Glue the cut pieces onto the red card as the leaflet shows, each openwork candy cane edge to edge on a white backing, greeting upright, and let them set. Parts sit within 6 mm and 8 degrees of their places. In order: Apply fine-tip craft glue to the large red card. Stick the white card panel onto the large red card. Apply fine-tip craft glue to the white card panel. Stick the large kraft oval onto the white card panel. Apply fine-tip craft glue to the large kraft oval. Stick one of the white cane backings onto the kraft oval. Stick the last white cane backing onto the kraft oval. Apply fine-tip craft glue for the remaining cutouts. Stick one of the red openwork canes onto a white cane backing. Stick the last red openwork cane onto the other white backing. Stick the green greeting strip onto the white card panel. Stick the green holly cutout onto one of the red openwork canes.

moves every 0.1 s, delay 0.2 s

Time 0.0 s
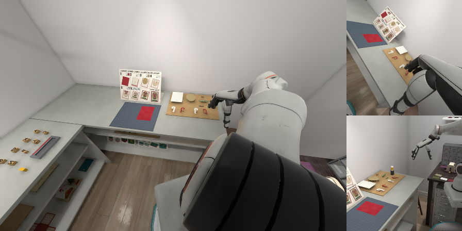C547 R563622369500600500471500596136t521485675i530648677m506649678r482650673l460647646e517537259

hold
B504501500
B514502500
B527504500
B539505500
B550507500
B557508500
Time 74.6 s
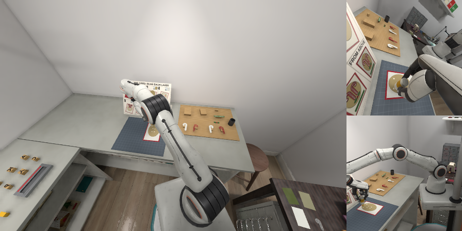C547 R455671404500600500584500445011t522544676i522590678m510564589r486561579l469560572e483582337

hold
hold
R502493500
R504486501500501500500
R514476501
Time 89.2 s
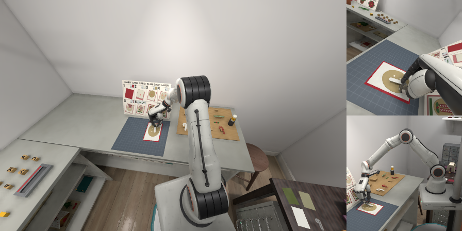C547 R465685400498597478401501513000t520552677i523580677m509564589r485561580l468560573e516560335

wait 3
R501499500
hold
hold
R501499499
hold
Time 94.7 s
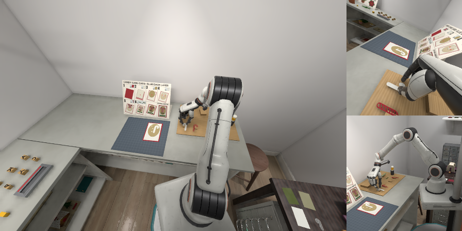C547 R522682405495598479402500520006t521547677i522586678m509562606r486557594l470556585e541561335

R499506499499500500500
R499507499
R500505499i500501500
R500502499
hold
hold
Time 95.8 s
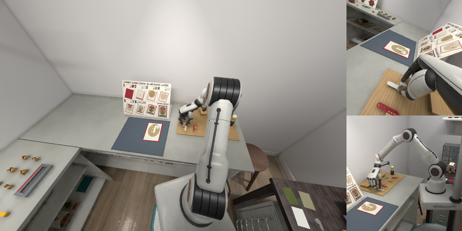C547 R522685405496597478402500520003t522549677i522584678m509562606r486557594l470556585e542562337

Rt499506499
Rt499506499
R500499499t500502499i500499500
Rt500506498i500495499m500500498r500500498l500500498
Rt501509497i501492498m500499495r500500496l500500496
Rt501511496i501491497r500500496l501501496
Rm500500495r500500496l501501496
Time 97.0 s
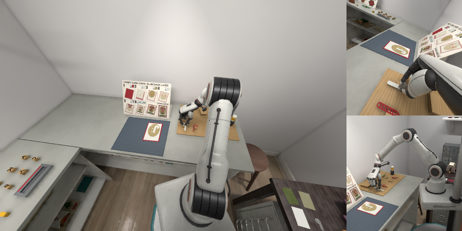C547 R522685405495597477402500520000t522554677i523584678m509562597r486557587l470557578e542562337

R493484498t500507498i500497499m500501498r499502498
R484480498t500504499i500497500r499501499
R469480497500499500500m500500501l500500501
R453483497r500500501
R441489496500498500500
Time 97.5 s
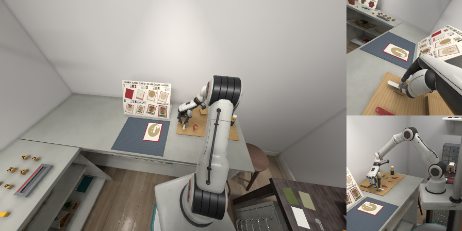C547 R520680405495597478402500520000t522555676i522585678m509563594r486559583l469558575e540559334

R437493496500498500500
R436497496500498500500t500504498i501496498
R434501495t500506498i501495498m500500499r500501499l501500499
R437506495501499501500t500507498i501494498m500501497r500501497l501500498
R440510496t500508498i501493498m500501496l500501498
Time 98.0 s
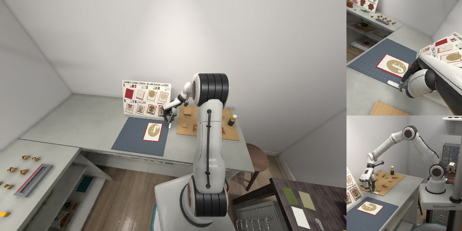C547 R492674403497597477401501517000t522555676i522585678m509562594r486559584l469558576e526556331

R449514497501499502500t500509498i501492498r500501497l500501498
R461518497t500509497i501491497m500500498
R474518498m500500498
R487514499501500501500r500501499l500500499
R497509500
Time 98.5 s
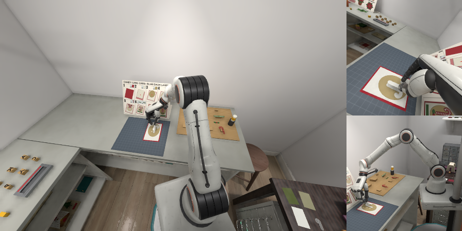C547 R460679401498597477401501514000t522556677i522586678m509564591r486560581l469559573e514560334

Rt500508498i501493498
Rt500505499i501496499l501500500
Rt500504499i500497499m500500503r500499502l501499502
Rm500499504r500499503l501499503
Rm500499504r500499503l501499503
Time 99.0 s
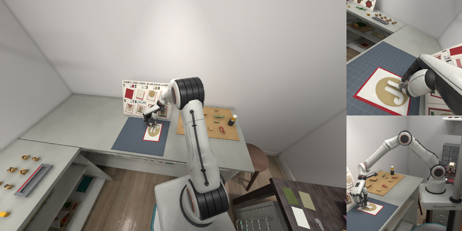C547 R455685401497597477401501514000t522555677i522585678m509564589r486561580l469559572e512562336

Rt500503499
R502499499
hold
R501499500m500500502r500499501l501500501
hold
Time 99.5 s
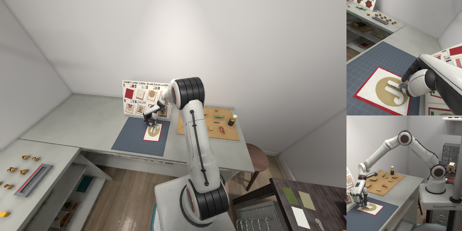C547 R455685401497597477401500514000t522556676i522586678m509562593r486560583l469558575e512562336

hold
R501503499500499500500
R502507499500498500500
R502507499
R501505499
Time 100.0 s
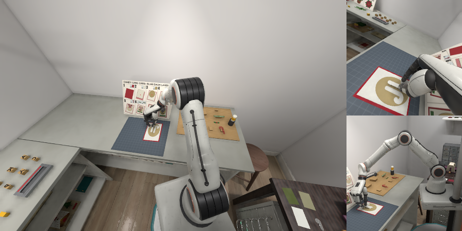C547 R455685401497597477401500513000t522556676i522586678m510562595r486559584l470558576e512563336

hold
Rt500504499i501495499
Rt500505498i501494498m500501498r499501498l500500499
Rt500506498i501493498m500501497r499501497l500501498
R501502499t500508498i501491498m500501496r499501497l500501497
R501501499t500509497r500501497
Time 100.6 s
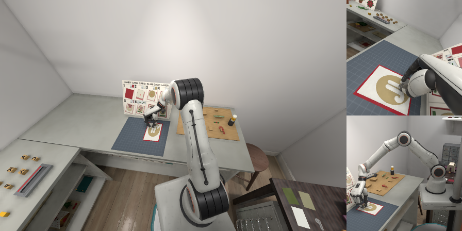C547 R456687401498597477401501512000t522556676i522586678m510563594r486560583l469558576e512564337

R501500499
Rt500504498i501493498m499499502r500500502l501499502
Rt499497499i500497499m499499507r500499505l501498505
Rt500492500i499500500m499499512r500497511l501497509
Rt499491501m500499510l501498508
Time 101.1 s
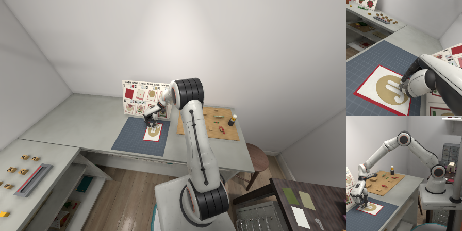C547 R456687401498597477401500512000t522555676i522586678m509563591r486560581l469559574e512564337

Ri500502500m500500507r500499506
Rr500500503l500500503
Rt500494501m500500502
Rt499494501
Rt499494501
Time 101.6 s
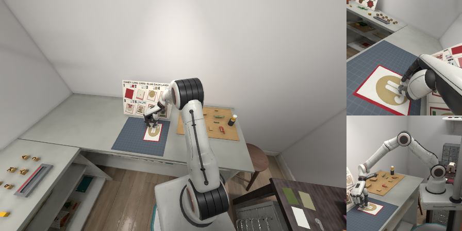C547 R456687401498597477401500512003t522550676i522586678m509562605r486557593l470555584e512564337

Rt499495501
R501499499t499490501i499504500
R501494499t499483501i499509500
R502486499t499478500i499514500
R509474500t500488500
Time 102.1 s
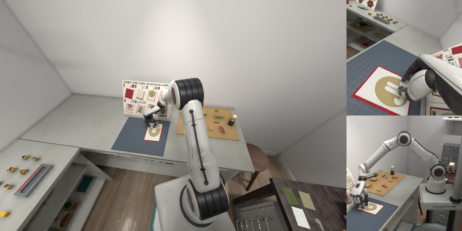C547 R456687401498597477401501512011t521543677i522588678m509562605r486557594l470555585e512564337

R518465500501501500500t501499500
R534461501502502500500t501505500i500501500
R549463501502502500500
R558470502501502500500
R562474502501503500500
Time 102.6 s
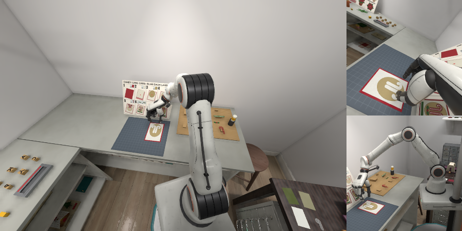C547 R466671402497598480401500514029t521531677i522601678m509562605r486557594l470555585e517556330

R564479502501503499500
R565481502501503498500
R565485502501503498500
R566486502501503499500
R566488501501503499500
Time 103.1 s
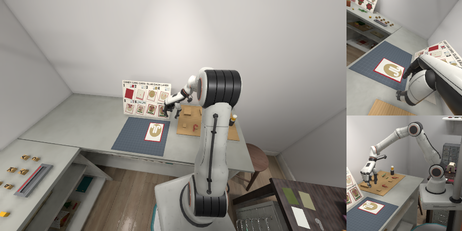C547 R499659404496599485402499520028t522532677i522600678m509562605r486557594l470555585e530549322

R567490501502503498500
R567491502502503498500
R566492502502503498500
R566494502501503498500
R566495502501503498500
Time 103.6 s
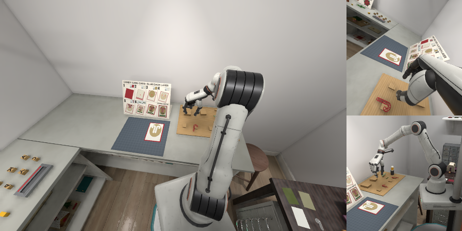C547 R535654405496599490403498526028t522532677i522600678m509562605r486557594l470555585e542548319

R567497502502503498500
R566498501502503498500
R567499501502503498500
R567500502502503498500
R566502502502503498500
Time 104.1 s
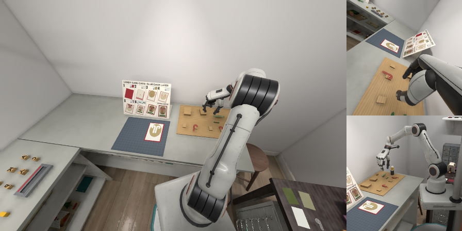C547 R571652407497600494405499532027t522532677i522600678m509562605r486557594l470555585e555553321

R565504502502503498500
R563507502503503498500
R559510501503503498500
R549513501502503498500
R537514501501502498500
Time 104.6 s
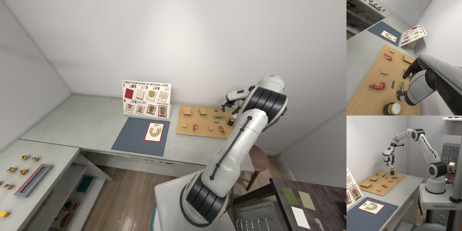C547 R605654408497600499407498537027t522532677i522600678m509562605r486557594l470555585e572566326

R521513501
R510511500501500498500
R503506499
hold
hold
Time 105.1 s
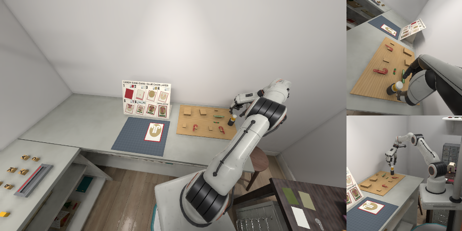C547 R620661409499600500408499539027t522532677i522600678m509562605r486557594l470555585e582579328

hold
hold
hold
R498499499
hold
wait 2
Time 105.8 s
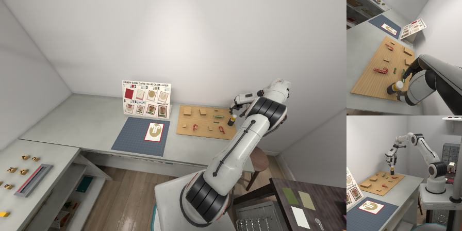C547 R620661409499600501408499539027t522532677i522600678m509562605r486557594l470555585e581578328

R497503500
R496508500
R496515500500500499500
R497519500
R498516499
R499510499t500502500i500499500
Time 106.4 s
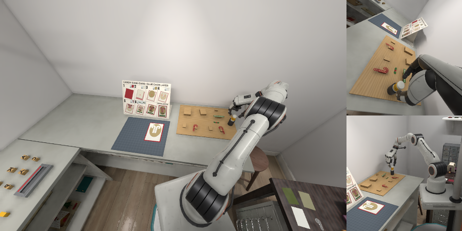C547 R619665409500600500408500539027t522532677i522600678m509562605r486557594l470555585e581578329

Rt500508500i500493500
Rt500511500i500490500
Rt500511500i500489500
R500499499t500506500
Rt500501499i500499499m500500499r500500499l501500499
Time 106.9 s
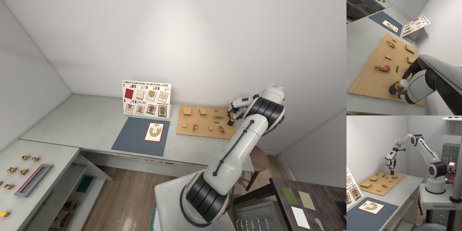C547 R618670410500600500408500539018t522539677i522595678m509561605r486557594l470555585e581580329

Rt500504498i500496498m500500496r500500496l501500496
Rt501507498i501494498m500499495
R499498499t501507498m500500495r500500496l501501496
R499492499t501508498i501493498m500500495r500500496l501501496
R499485499m500500496r500500496
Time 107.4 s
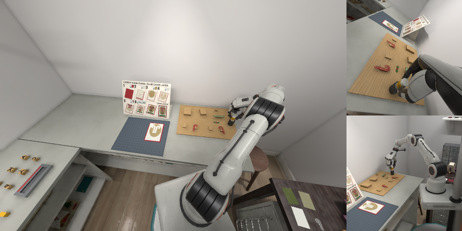C547 R618670410500600500408500539012t521543676i522590677m509562603r486557591l470556582e581580329

R499474499m500500496r500501496l500501497
R497466499m500500496r500501496l500501497
R489464499m500500496r500501496l500501497
R478470498499500500500m500500496r499501496l500501497
R460476498
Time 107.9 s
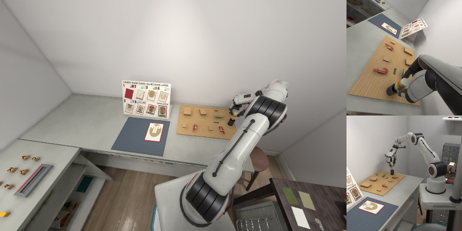C547 R618660410500600501408500539011t522543676i522590677m509562595r486558584l470557576e580576328

R445479498m500501497r499502498l500501498
R437484497
R434487496m500502498r500502499l500501499
R433491496
R433494497
